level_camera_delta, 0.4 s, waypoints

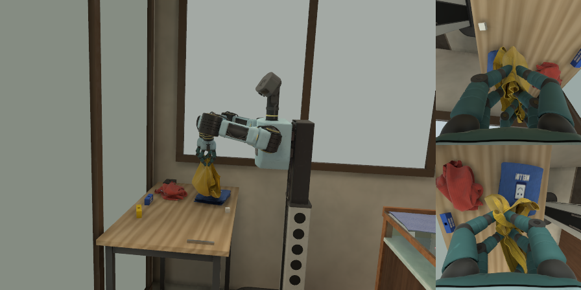R -59 390 1891, 4 98 20, 99 -2 -13, 1, tips 19 -20 129, 19 -2 129, -19 6 132, -19 -10 132. L -35 389 1783, 4 98 20, -100 4 -1, 0, tips 18 17 129, 19 1 130, -19 -4 131, -19 8 132. Base. Camera 1450, 1 16 99, 100 -4 0

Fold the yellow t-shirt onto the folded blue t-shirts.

R498499523505477494499t500522490i500470475m500463471r500539472 L530500535505472492499t501477489i500531473m500536471r500462472 B500500500
